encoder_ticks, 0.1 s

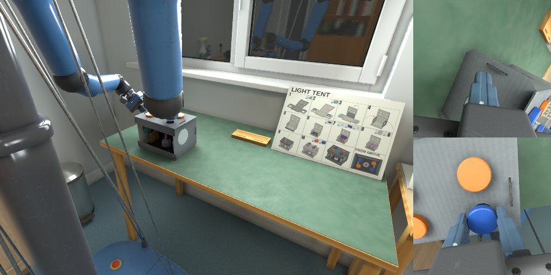R joints -40 10 97 0 -106 40, 401 49 183, 1 0 -100, -1 -100 0, 40. L joints 27 8 72 45 -88 -12, 486 250 99, 25 -66 -71, 25 -66 71, 0. Torso joints 767. Base. Camera -240 -523 528, 75 47 -47, 53 -84 2
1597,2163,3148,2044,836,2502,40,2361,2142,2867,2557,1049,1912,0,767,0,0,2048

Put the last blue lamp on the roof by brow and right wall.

1595,2156,3134,2045,860,2504,1,2361,2142,2866,2557,1049,1911,0,767,0,0,2048
